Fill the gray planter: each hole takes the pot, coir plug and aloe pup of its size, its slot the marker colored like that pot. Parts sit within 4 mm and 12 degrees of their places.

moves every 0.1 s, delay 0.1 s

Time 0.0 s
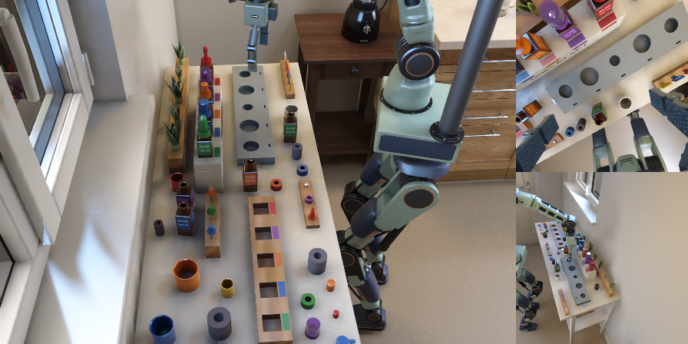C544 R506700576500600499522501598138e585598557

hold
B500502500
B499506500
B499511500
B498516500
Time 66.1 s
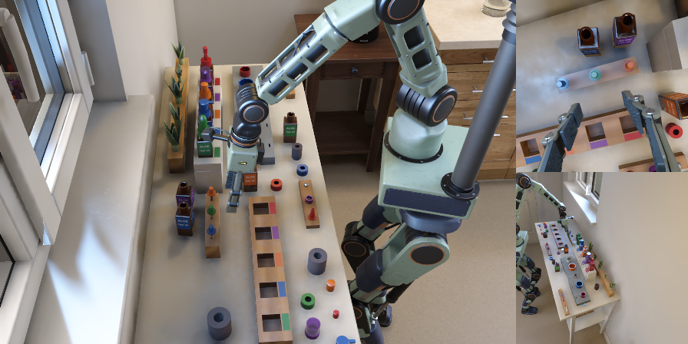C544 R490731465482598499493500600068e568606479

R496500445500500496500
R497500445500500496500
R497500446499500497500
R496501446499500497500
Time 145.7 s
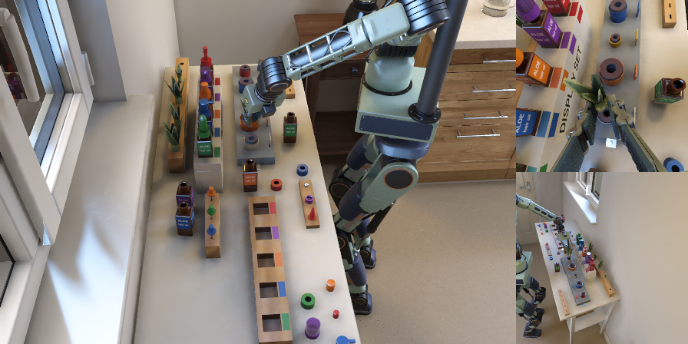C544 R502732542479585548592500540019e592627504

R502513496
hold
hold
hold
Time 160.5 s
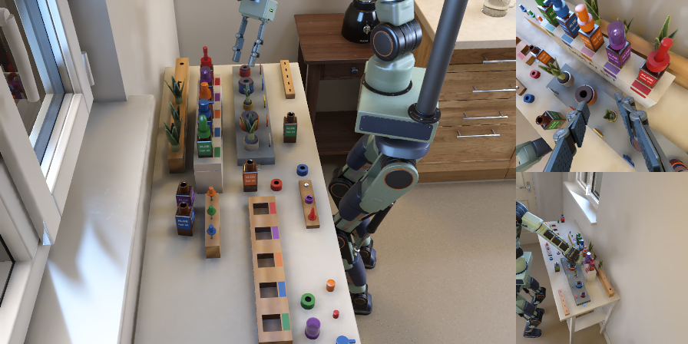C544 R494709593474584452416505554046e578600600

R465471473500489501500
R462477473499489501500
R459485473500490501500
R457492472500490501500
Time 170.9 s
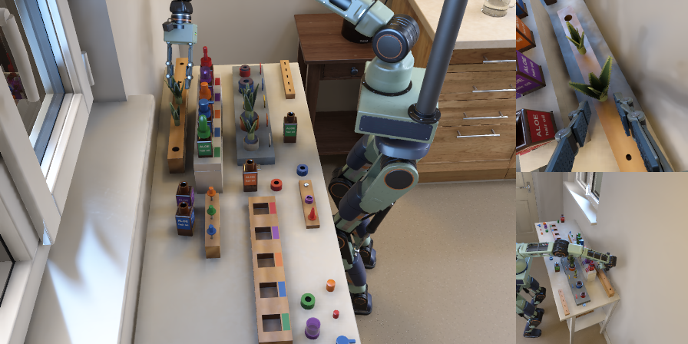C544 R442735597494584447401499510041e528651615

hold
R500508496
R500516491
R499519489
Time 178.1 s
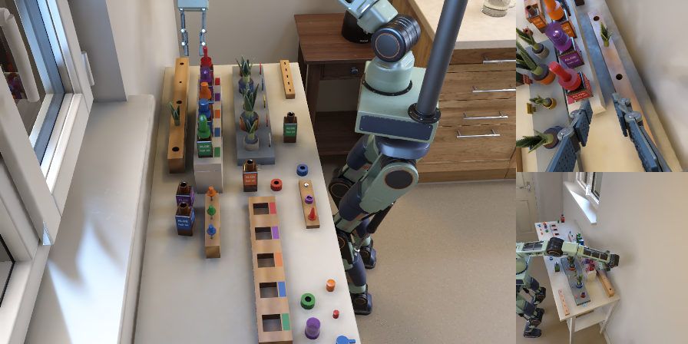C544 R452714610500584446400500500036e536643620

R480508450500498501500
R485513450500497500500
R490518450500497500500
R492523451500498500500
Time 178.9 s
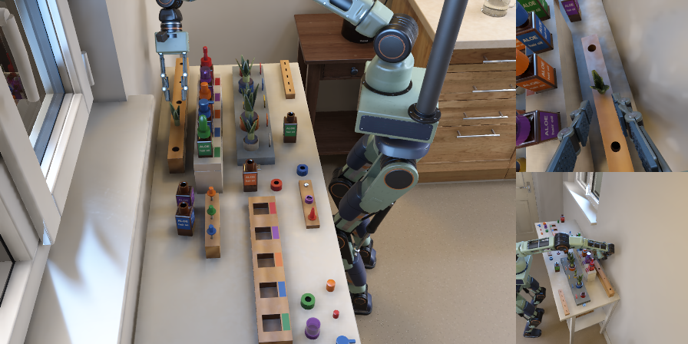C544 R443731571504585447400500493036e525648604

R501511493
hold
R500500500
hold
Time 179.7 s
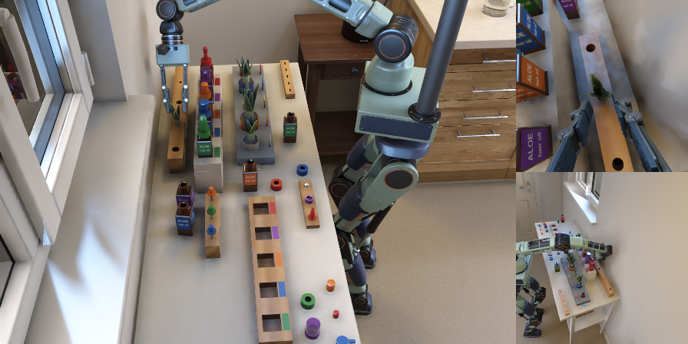C544 R443738567503585447400499493036e523650603

R500515490
R501509494
hold
R500500501
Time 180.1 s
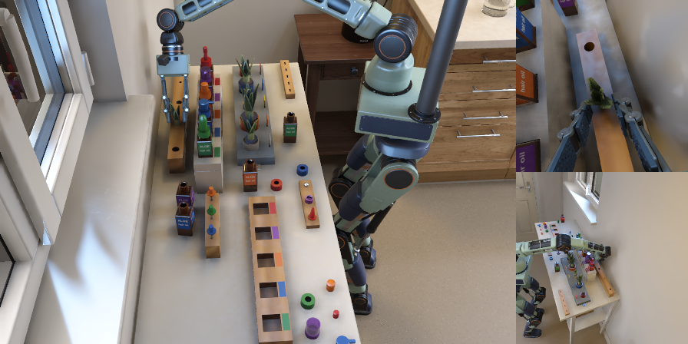C544 R443743564503585447400499493036e522652602

R499500501500500500479
hold
hold
hold
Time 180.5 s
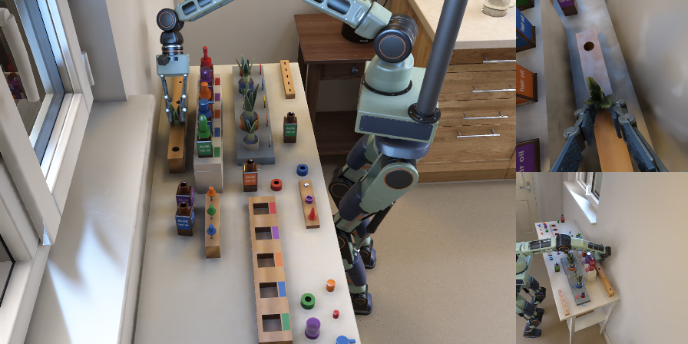C544 R443743564503585447400499493018e522652602

R500500500500500500497
hold
hold
R500486500
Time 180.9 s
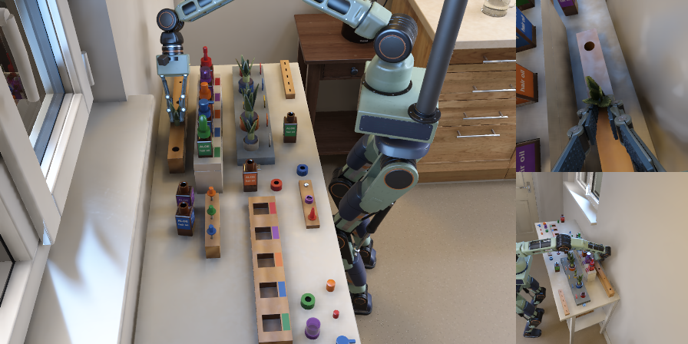C544 R443743564504585447400499493016e522652602

R500472502
R501464511
R502465523
R504471537
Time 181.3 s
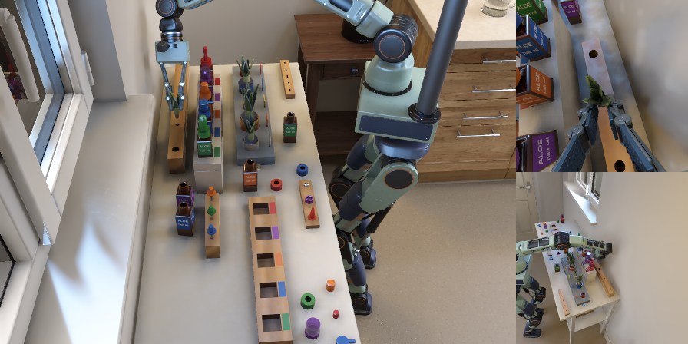C544 R443731567503585447400499493016e524647602

R506477548
R507484553
R508488554
R511491554
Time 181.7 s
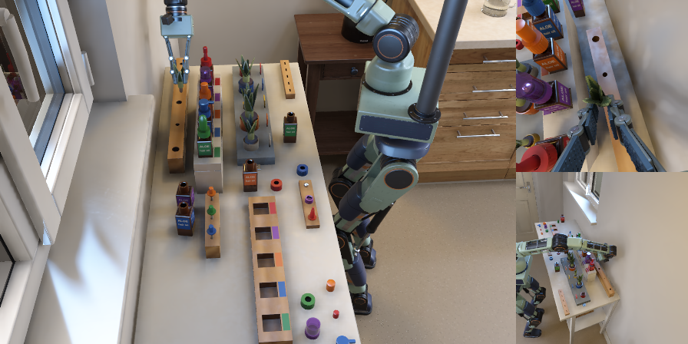C544 R446722588503585447400499493016e528645609

R514492553
R520494551
R528498547e516492518
R534502542
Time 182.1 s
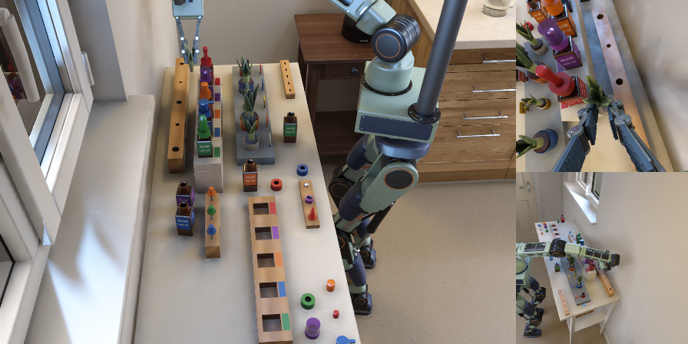C544 R453719611503584447400499493016e532647619

R539505540
R541507537
R542509535
R542512534
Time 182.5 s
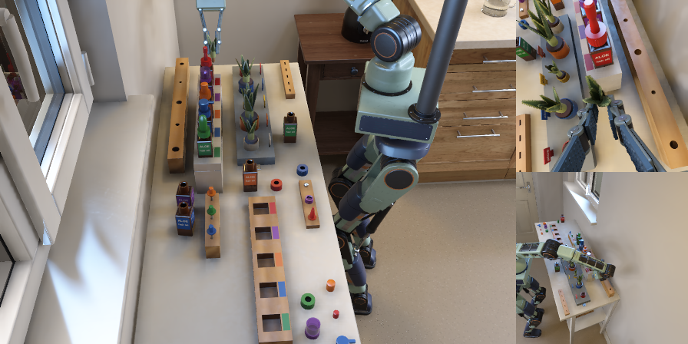C544 R470721628503584447400499493016e543640627

R542514533
R540519531
R535523528
R524524519
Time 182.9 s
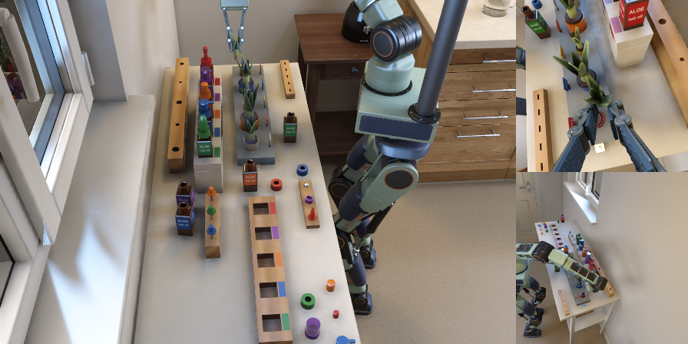C544 R486727640503585447400499493016e553637634

R512521510
R504513503
R501505501
hold
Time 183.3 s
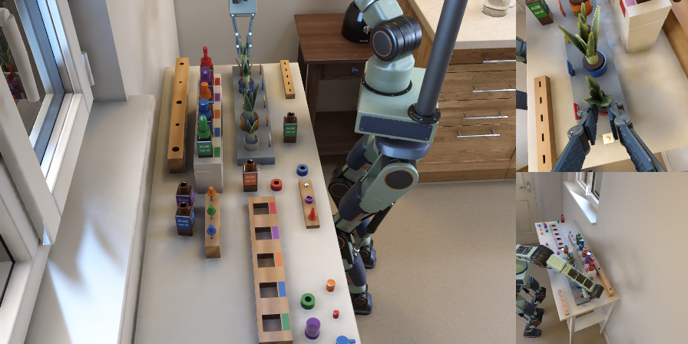C544 R493736646503584447400499493016e555639638

hold
R500501500499500499500
R500502500498500498500
R500505500497500498500
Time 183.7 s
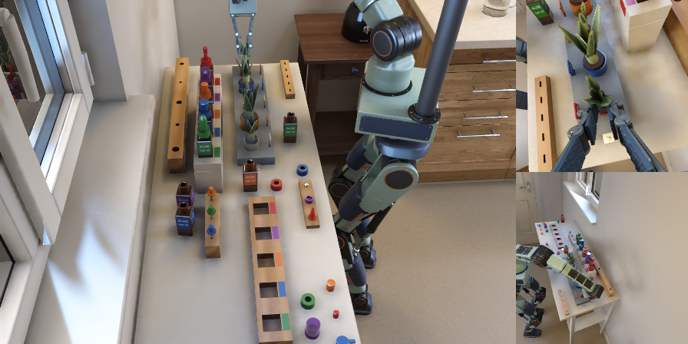C544 R493736646504584446400500493016e555640638

R500507500498500498500
R500510500
R500511500
R500512500
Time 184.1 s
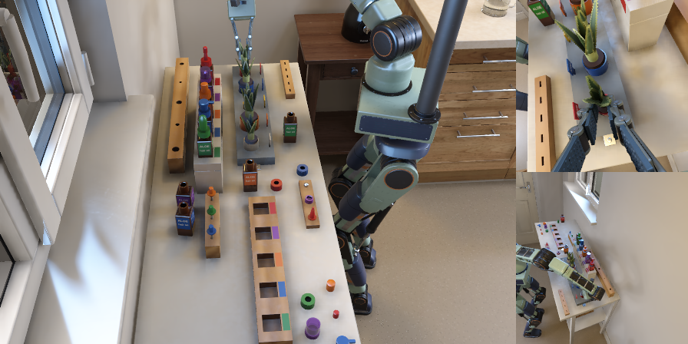C544 R493740646506583444400502493016e553644639

R500510500500500500517
R500506500
hold
hold
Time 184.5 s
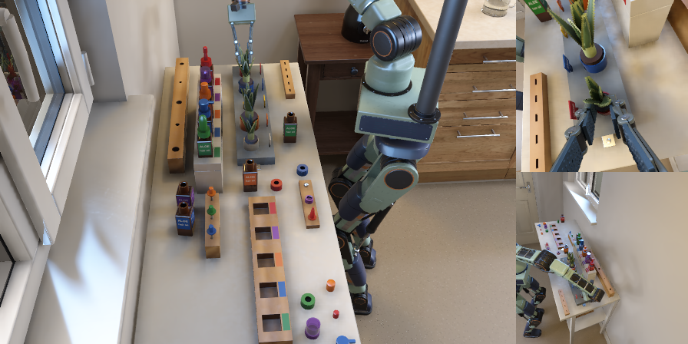C544 R493743646506583444400502493027e552646640

hold
hold
hold
hold
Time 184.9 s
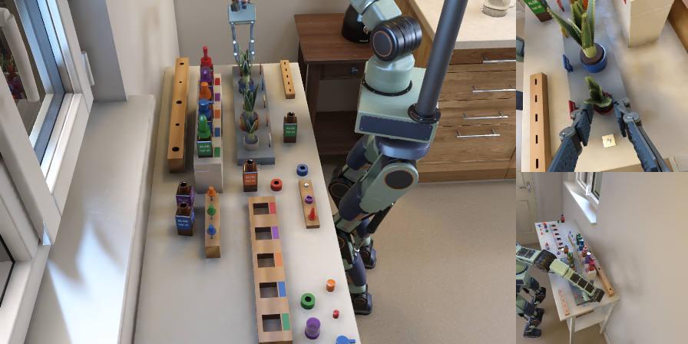C544 R493743646506583444400502493033e552646640

R499490507
R498478514
R498469519
R498465520
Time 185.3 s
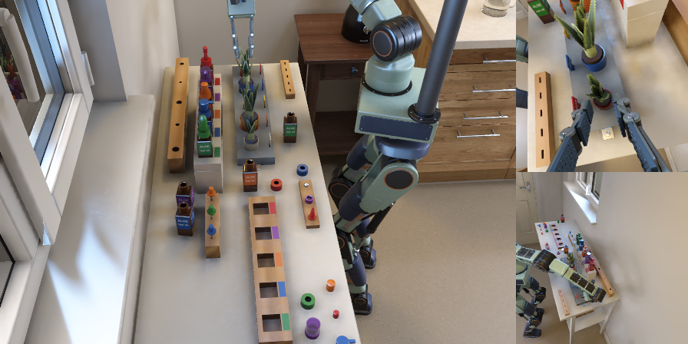C544 R493737650506583444400502493033e553646640

R498459515
R499454508
R500452504
R500455502
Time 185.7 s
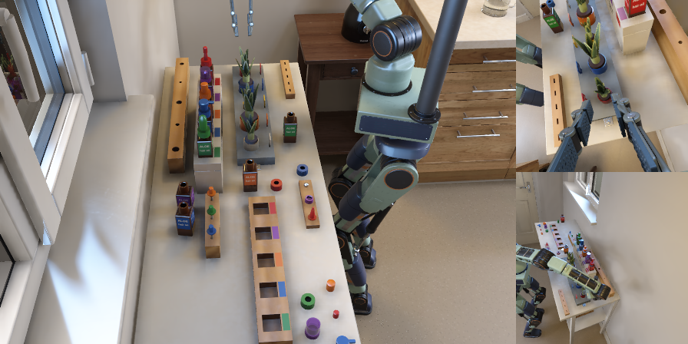C544 R492718656506583444400502493033e553644640

R500465501
R500475500
R500488500
hold
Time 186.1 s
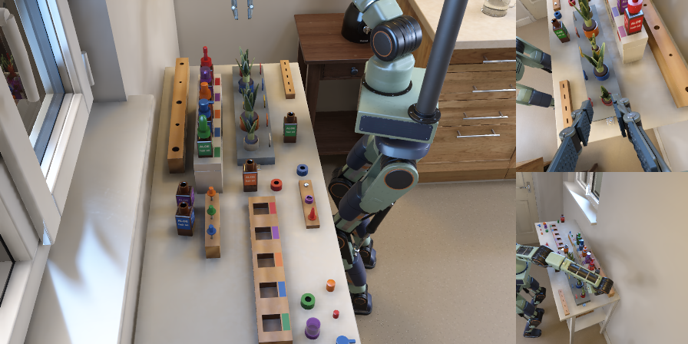C544 R492704656506583444400502492033e554641638

hold
hold
hold
hold
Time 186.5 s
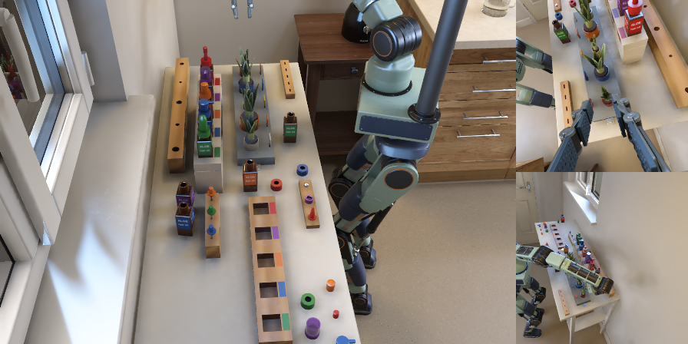C544 R492704656506583444400502492033e554641638

hold
hold
hold
hold
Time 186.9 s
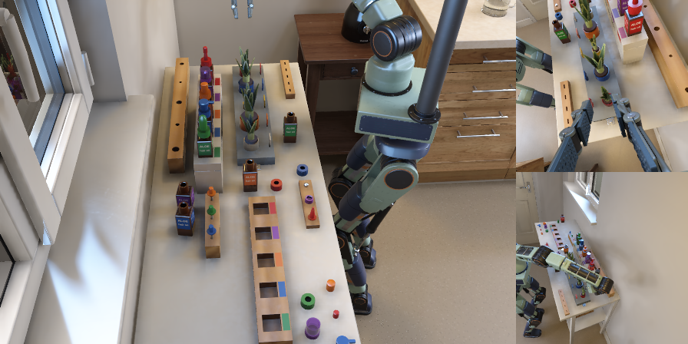C544 R492704656506583444400502492033e554641638

hold
hold
hold
hold
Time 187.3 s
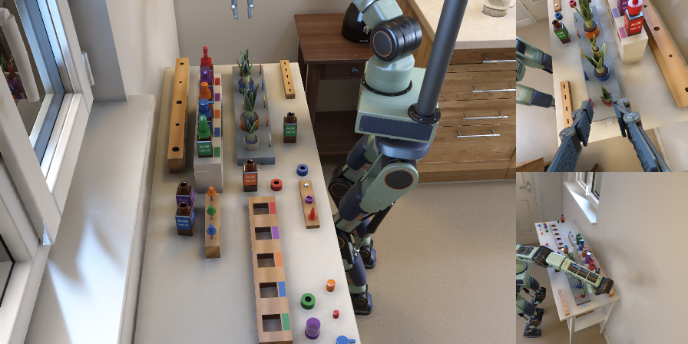C544 R492704656506583444400502492033e554641638

hold
hold
hold
hold
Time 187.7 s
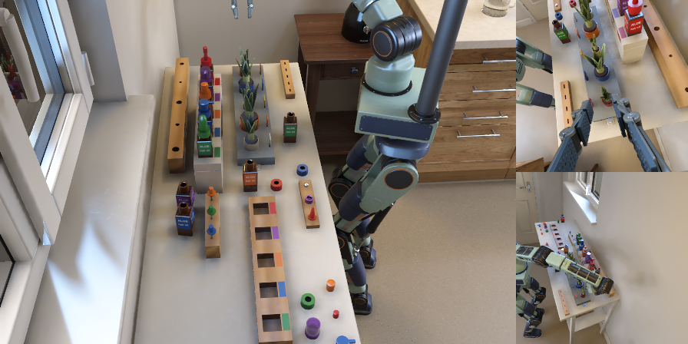C544 R492704656506583444400502492033e554641638

done
